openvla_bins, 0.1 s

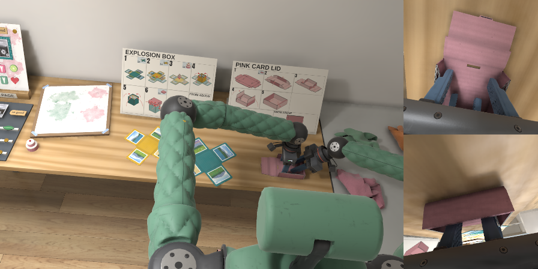R 390 136 1637, -72 40 56, -10 75 -66, 30. L 348 131 1637, -7 66 75, 9 -75 66, 60. Base. Camera 1314, 6 -66 -75

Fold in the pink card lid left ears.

128 128 128 128 128 128 70 128 128 128 128 128 128 151 128 128 128
